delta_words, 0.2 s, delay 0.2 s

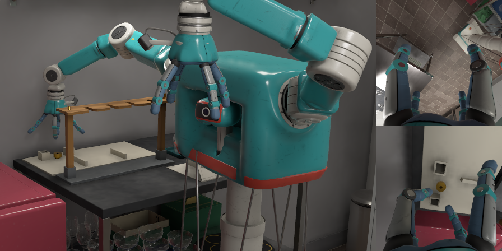R -452 560 2168, 0 100 0, 8 0 -100, 40, tips 0 -27 123, 92 0 112, 0 26 123, -92 0 112. L 13 220 1086, 0 100 0, -53 0 85, 126, tips 0 73 123, 73 0 123, 0 -73 123, -73 0 123. Base. Camera 656, 1 23 97, 100 -3 0

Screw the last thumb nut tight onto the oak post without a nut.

R right 1 down 31 tipaway 0t500500500i504500496m500501500r496500496 L right 0 B500500500
